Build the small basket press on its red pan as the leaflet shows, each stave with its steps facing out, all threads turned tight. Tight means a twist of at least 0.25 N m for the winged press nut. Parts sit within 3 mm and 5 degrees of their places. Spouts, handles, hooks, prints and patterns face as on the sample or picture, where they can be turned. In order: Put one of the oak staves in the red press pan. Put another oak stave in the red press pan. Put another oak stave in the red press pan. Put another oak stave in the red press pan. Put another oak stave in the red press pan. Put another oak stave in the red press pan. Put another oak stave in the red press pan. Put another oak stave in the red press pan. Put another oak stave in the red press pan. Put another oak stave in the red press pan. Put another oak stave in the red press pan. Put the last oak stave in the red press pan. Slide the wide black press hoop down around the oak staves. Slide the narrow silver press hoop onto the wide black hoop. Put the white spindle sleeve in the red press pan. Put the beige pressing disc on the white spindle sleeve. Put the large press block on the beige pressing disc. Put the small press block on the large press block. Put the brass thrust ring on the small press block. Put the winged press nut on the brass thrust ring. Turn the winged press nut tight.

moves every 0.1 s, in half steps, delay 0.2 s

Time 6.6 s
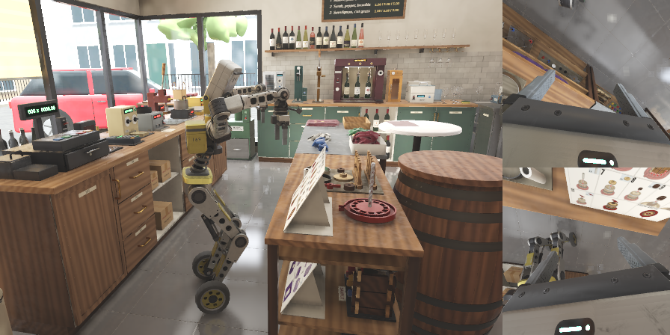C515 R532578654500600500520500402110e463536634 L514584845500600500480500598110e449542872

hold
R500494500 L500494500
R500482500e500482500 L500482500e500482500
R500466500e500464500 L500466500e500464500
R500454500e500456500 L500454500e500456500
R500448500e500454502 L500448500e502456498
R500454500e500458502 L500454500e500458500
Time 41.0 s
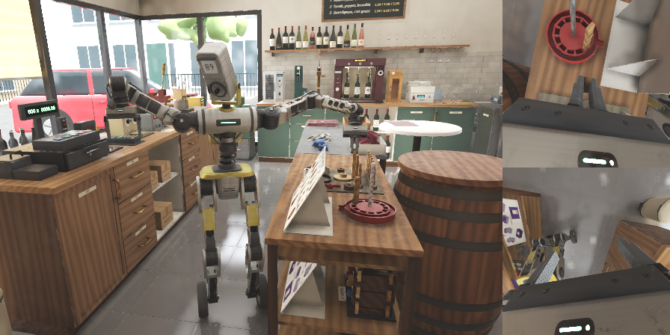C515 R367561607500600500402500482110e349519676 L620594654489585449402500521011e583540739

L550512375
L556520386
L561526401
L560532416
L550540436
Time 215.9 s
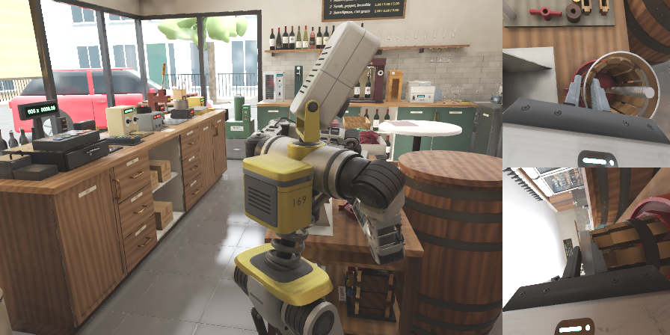C515 R629609590567502575500600498020e593619478 L610608618526583549587501452020e525555603

L500468500
L498466500
L500474500
L500488500
hold
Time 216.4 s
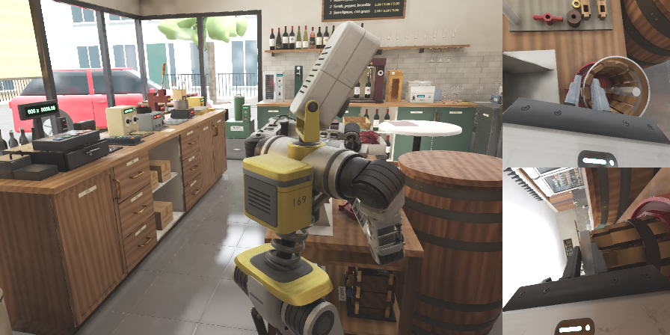C515 R629608590567502575500600498020e593619478 L610601619527583549587501452020e524553603

hold
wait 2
R500500498504502501500
R500504498506504501500
R500508498
R498510498
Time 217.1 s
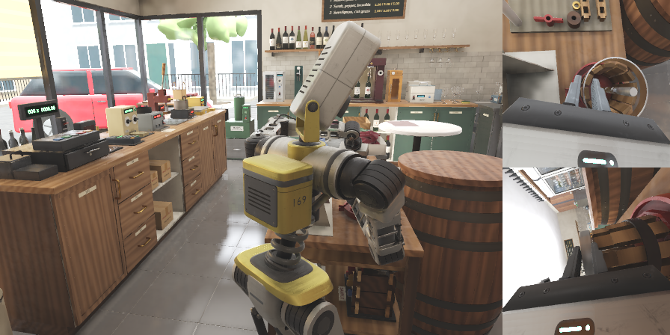C515 R629609590567501574499600500020e593619478 L610600619526583549587501452020e524552603

R500510500
R500510500
R500506500
hold
hold
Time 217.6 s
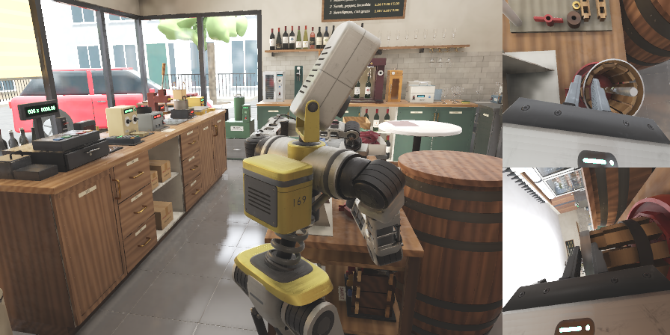C515 R628612590568500574499600500020e591620478 L610600619526583549587501452020e524552603

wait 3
R500496500
hold
R500496500
hold
hold
R500506498
R499514496e505500495
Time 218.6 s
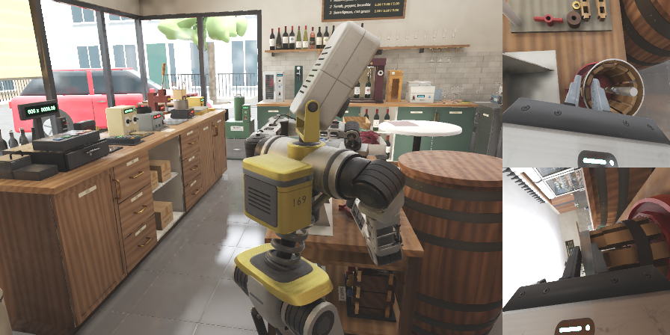C515 R629612590568500573499600500020e591620478 L610600619526583549587501452020e524552603

R499518496
R502516498
R500516500
R500512502
R498512502
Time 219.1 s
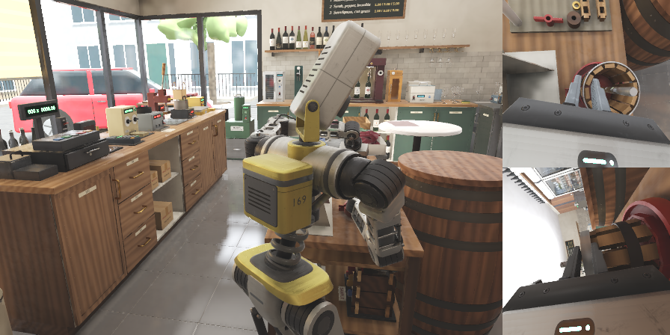C515 R629615590568500574499600500020e592620477 L610600619526583549587501452020e524552603

R500510500
hold
hold
hold
R500500500500500500515
hold
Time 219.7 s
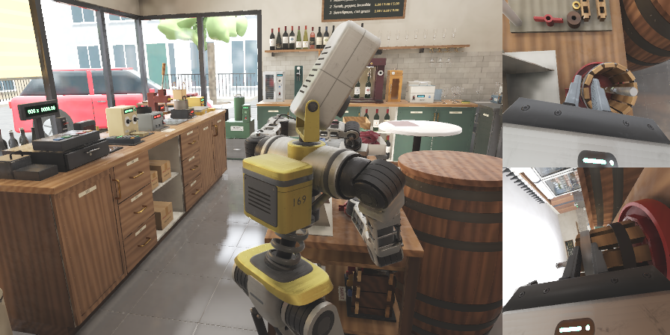C515 R629618590568500574499600500020e591620477 L610600619526583549587501452020e524552603

R500498500502500500500
hold
R500498490 L500492500
R501494473 L500476500
R509492457 L500452500
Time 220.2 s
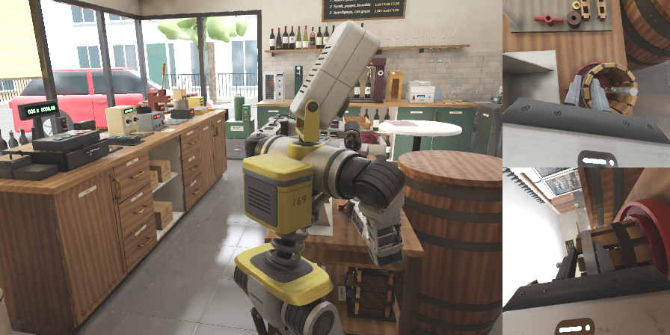C515 R628618590568500574500600501035e591620477 L610600619526583549587501452020e524552603

R522492446 L500432500
R536496439 L500424498e501460494
R548498437 L500422500e505462493
R547500443 L500432500e503470493
R536500458 L502452500
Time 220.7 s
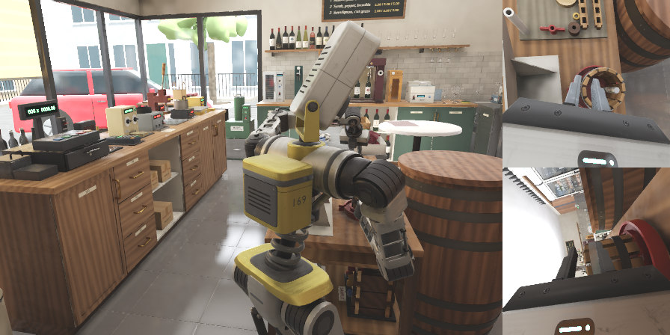C515 R634616576568500574499600501035e595624466 L610584618527583549587501451020e524546602

R521500473 L500472500
R508500488 L500488502
R502500498
hold
hold
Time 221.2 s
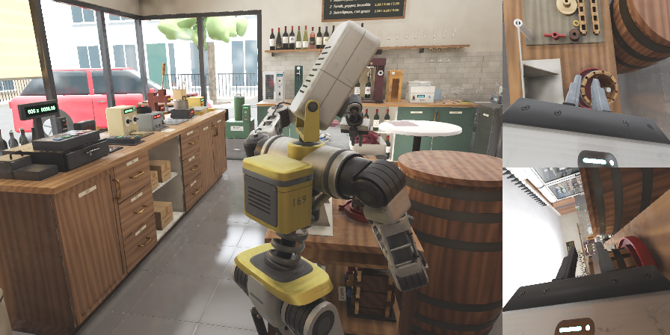C515 R641616568568500574499600501035e599625456 L610575619526583549587501452020e525541601

hold
hold
R500502502
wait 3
B499500499
B498500496
B496500491
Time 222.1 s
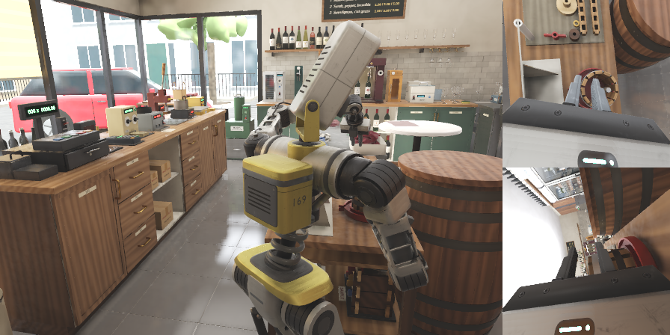C515 R641616568568500574500600501035e599625456 L610575619526583549587501452020e525541601

L500500500 B494500486
B492500481
B491500476
B489500472
R502500498 L502500498 B486501467
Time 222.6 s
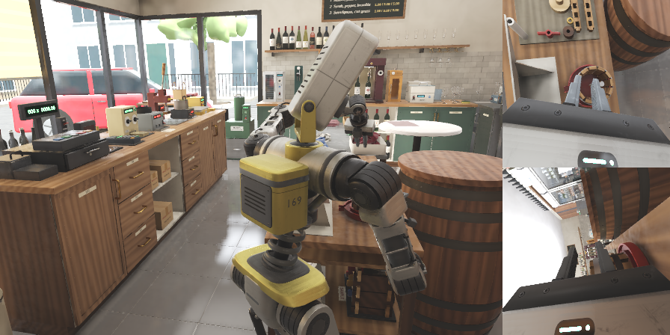C515 R643616560571500570500600501035e596625452 L615575612529583548585501447020e528541600

B484501463
B483501459
B481501455
B480501450
B478501446
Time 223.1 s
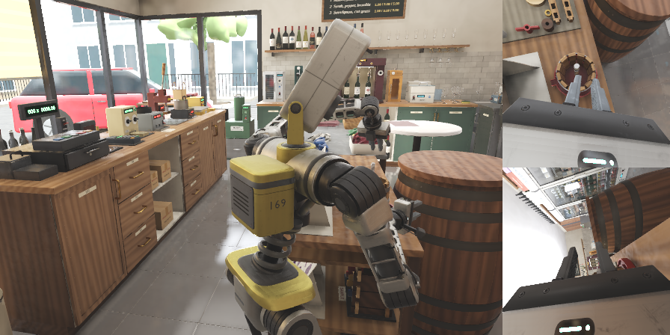C515 R646616539580500560500600501035e585625438 L625575594535583543577501436020e537541594

L502500500 B476501443
B475501440
B474501436
B472502433
R500500498 B471502430
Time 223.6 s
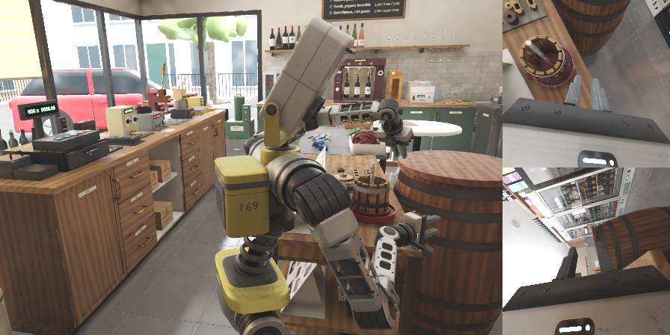C515 R645616505591500541500600501035e565625420 L637575564544583535561501421020e550541583

B470502427
L500500498 B469502425
L500500498 B468502423
B467503421
B467503419
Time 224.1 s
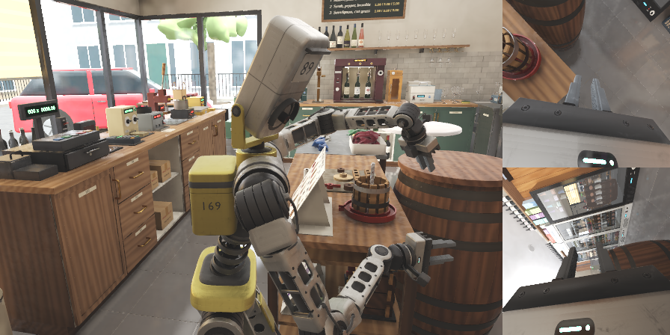C515 R632616463599500514500600501035e533625404 L641575522551583521537501407020e563541565

B466503417
B466502416
B465502416
B465503415
R500500500 B465503414
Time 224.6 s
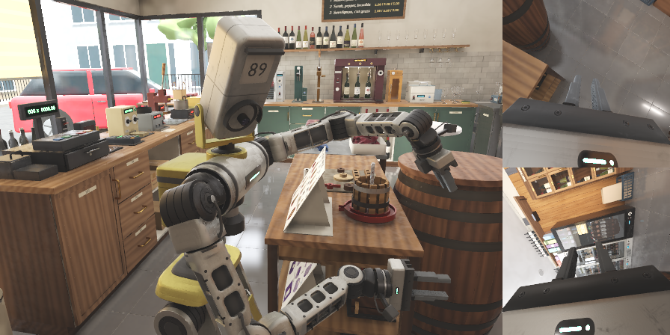C515 R605616422598500483500600501035e493625397 L632575475556583504506501400020e571541540

B465503414
B464503415
B465503415
B465503416
B466502417
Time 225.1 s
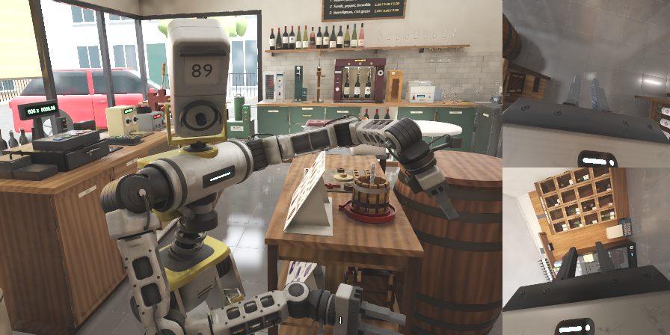C515 R565616391588500452501600501035e451625404 L608575432554583486474501404020e571541514

B466502418
B467502419
B467503421
B468503424
B469502426
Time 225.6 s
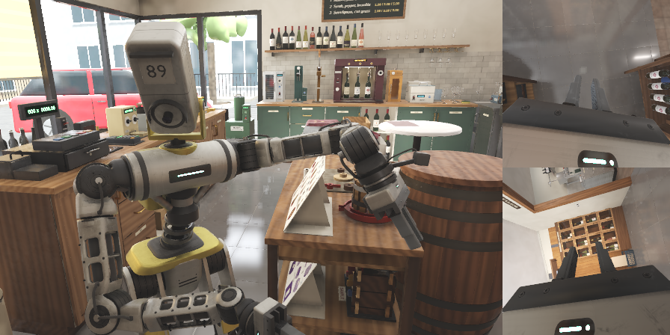C515 R519616375568500427501600500035e414625423 L572575401547583470445501417020e563541489

B471502428
B472502430
R502500500 B473502434
B474501437
B475501440
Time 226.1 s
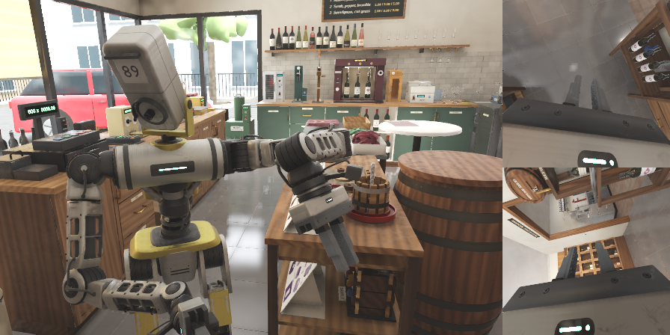C515 R476616373545500411501600500035e388625449 L534575383537583458424501435020e549541471

B477501444
L502500502 B478501448
R502500500 B480501451
B482501455
B483501460
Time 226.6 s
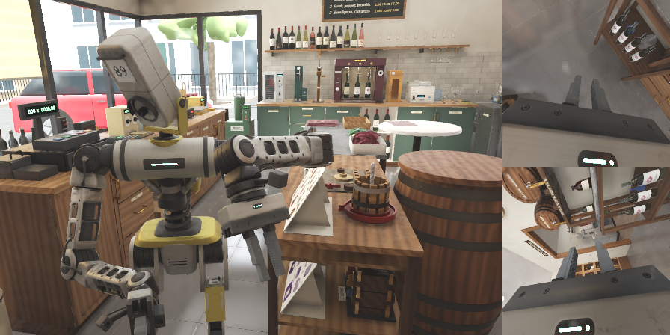C515 R443616380525500403501600500035e373625474 L502575378527583451412501453020e535541459

B485500464
R502500502 B487500468
B489500473
L502500500 B491500478
B493500483
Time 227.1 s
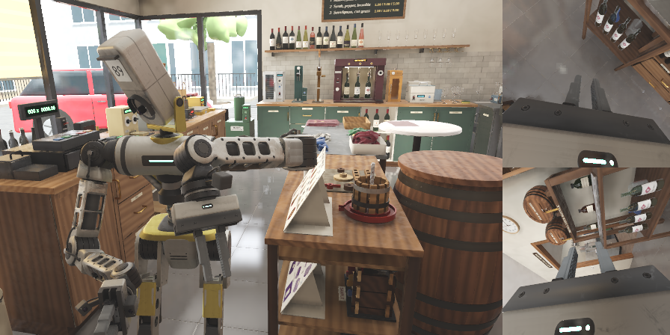C515 R423616388511500401501600500035e366625492 L481575378520583448406501466020e525541453

R502500500 L502500500 B494500487
B496500492
B498500496
B497500499
B490500499
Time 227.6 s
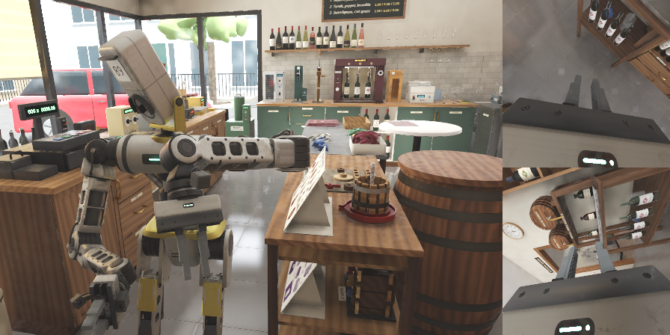C515 R416616392505500400501600500035e365625500 L473575379517583447404501471020e520541452

B480500498
B471500497
B464500496
B457501495
B451501494
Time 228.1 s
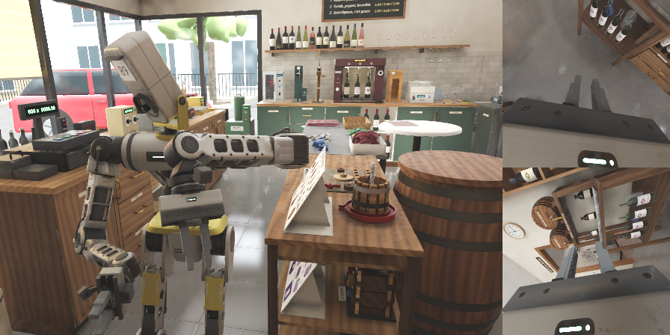C515 R416616402505500400501600500035e366625508 L473575388516583447404501472020e521541459

B445500493
B440500493
B436500493
B434501493
B432501492
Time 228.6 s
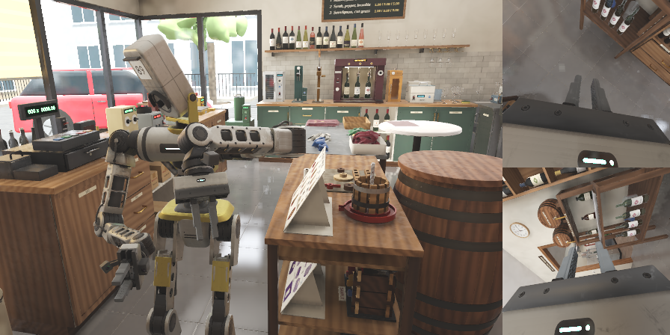C515 R417616432502500400501600500035e369625537 L474575416515583446403501474020e523541484

B431501492
B431500492
B432500492
B434500492
B437501493
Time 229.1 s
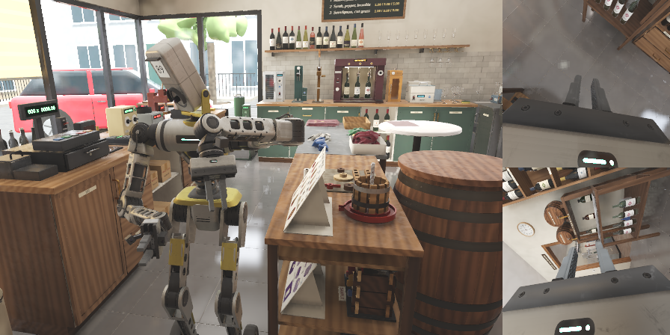C515 R420616470499500400501600500035e375625577 L476575452513583446403501477020e527541519

B442501493
B447500494
B453500495
B459500495
B466500496
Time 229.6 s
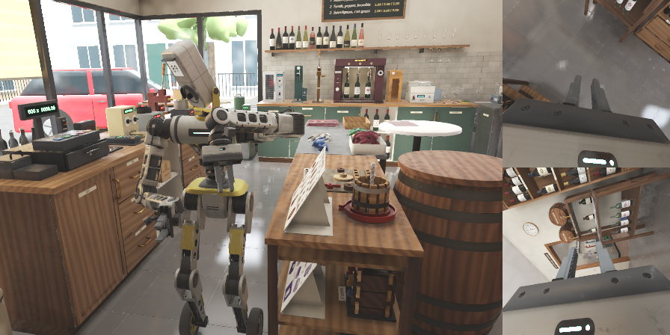C515 R423616502497500400501600500035e381625611 L479575483512583445402501480020e532541550

B474500497
B483500498
B491500499
B498500503
B500500511
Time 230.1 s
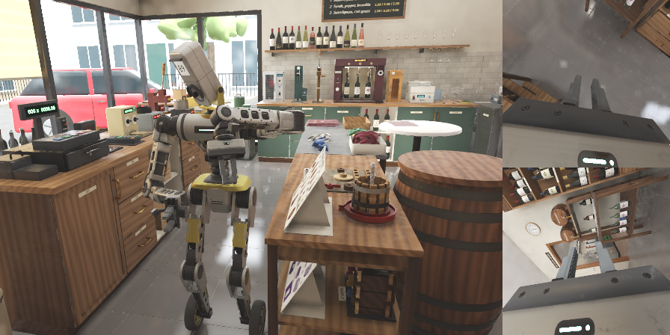C515 R425616517495500400501600500035e385625629 L481575498511583445402501481020e535541565

B500500523
L502500502 B500500536
L504500501 B500500548
R502500500 B500500557
R504500499 L502500502 B500500565
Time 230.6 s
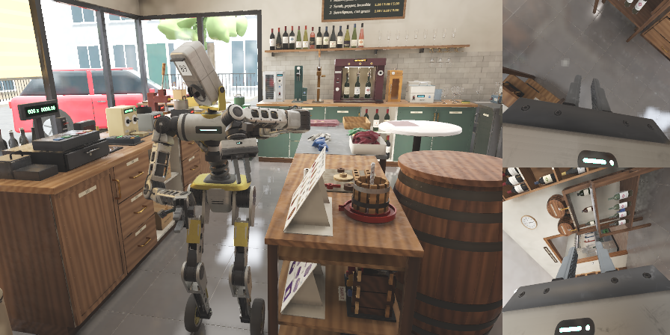C515 R437616515504500400501600500035e387625625 L494575500516583446404501473020e541541571

B500500570
B499500574
L500500500 B499500575
B500500575
B501500572
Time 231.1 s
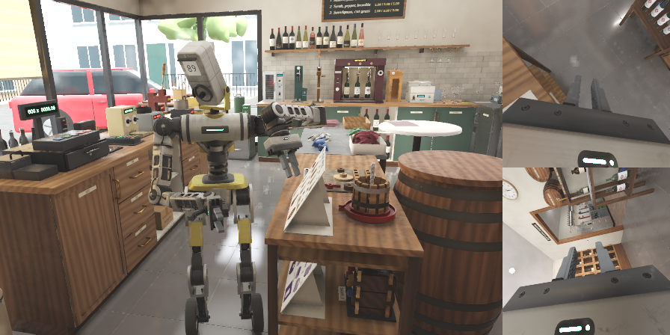C515 R475616515529500404501600500035e398625609 L534575516529583452414501449020e560541595

B500500567
B500500559
B500500550
L498500498 B500500540
R498500498 B500500529
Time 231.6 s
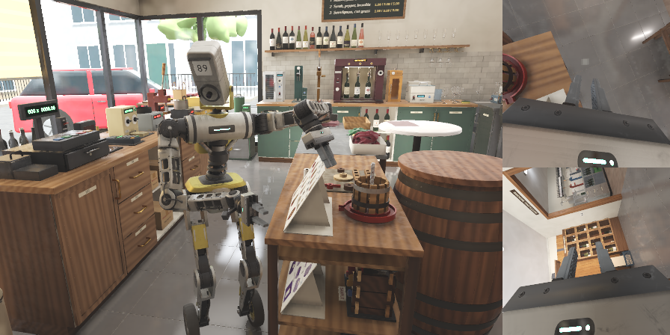C515 R511616525553500415501600500035e413625595 L568575541540583461430501429020e573541625

B500500517
R496500499 L497500496
hold
hold
hold
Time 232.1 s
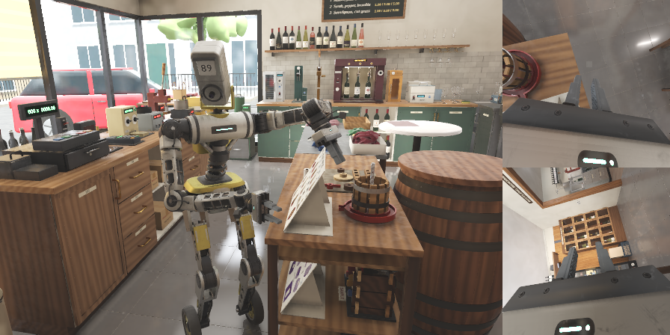C515 R520616529559500419501600500035e418625591 L576575549543583464435501424020e575541636

hold
L500480500
L502458502
L512454510500504500500
L527462521500508500500
L549472541500516502500
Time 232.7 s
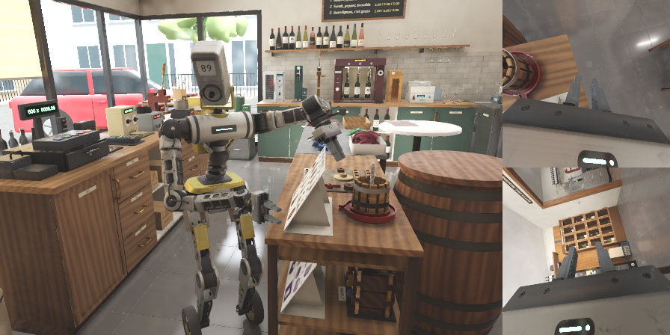C515 R520616529559500419501600500035e418625591 L576571549543583464435501424020e574540636

L566484560500524502505
L575496576500530500500
L577504586502534500504
L572510591502534502500
L567514594502536502504
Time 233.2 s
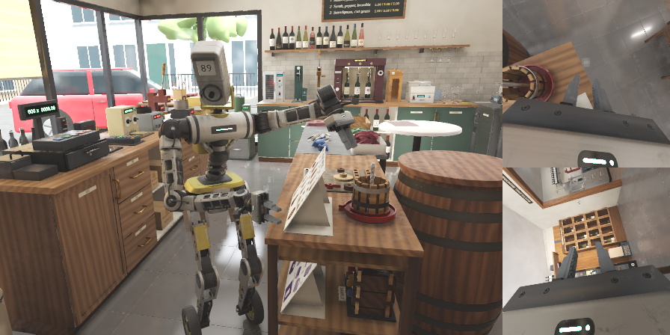C515 R520616529559500419501600500035e418625591 L590565562536583458423501436025e582542652

L559520598502538502500
L554522601502540502503
L544524603502540500500
L536528605502540500504
L529530608502542500500
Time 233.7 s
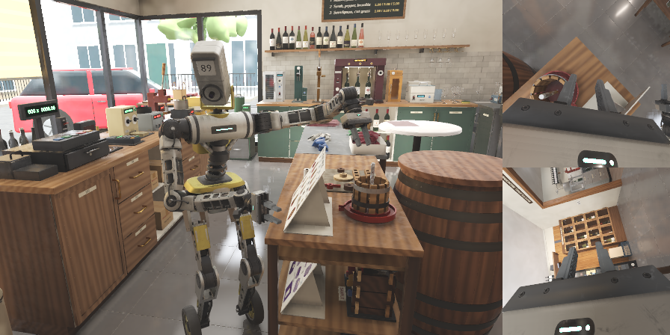C515 R520616529559500419501600500035e418625591 L608569588518584449406500467036e585551680

L521532610502544500504
L511534610504544499500
L503534612504542501503
Re500500500 L493536612502542502500e470522553
L484538612502544500503
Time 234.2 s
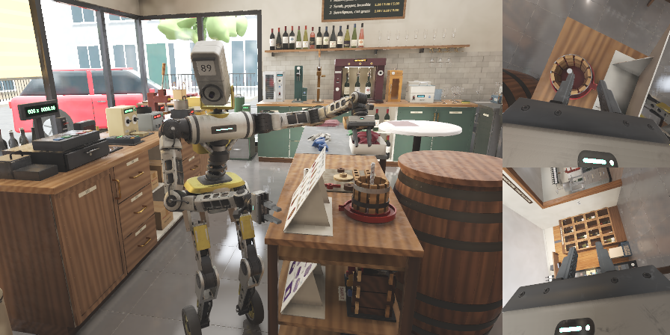C515 R520616529559500419501600500035e418625591 L616577618498585448400501506044e579557701

L474540610502544500500
L466542609504542499500
L459542607504540497500e457520550
L452542604502540500500e453520549
L443542602502540500500e445502552
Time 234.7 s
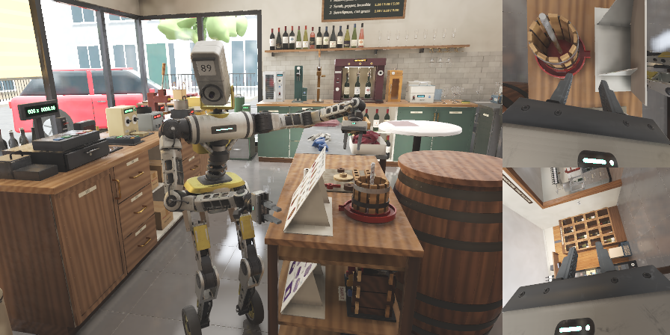C515 R520616529559500419501600500035e418625591 L611588648478586454410500544050e570562716

L437544599502538500500e435470559
L430544594502536500500e432452555
L425544589502536500500e430462545
L417548585502534498500e423468543
L414550577502532500500e424476536
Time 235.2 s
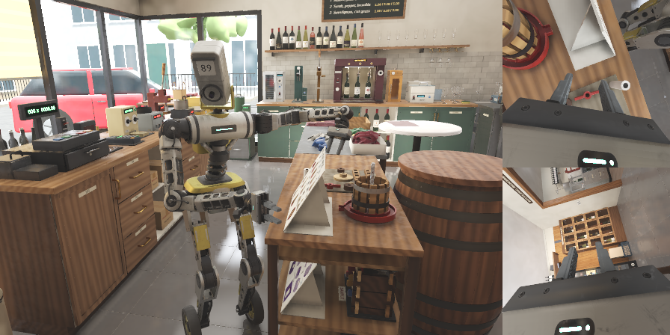C515 R520616529559500419501600500035e418625591 L596600676464587466432500573050e554559732

L419550562502526500500
L429550543502520500500e441488520
L449544521500512500500e467482509
L470534504e486488503
L489520498e496496501
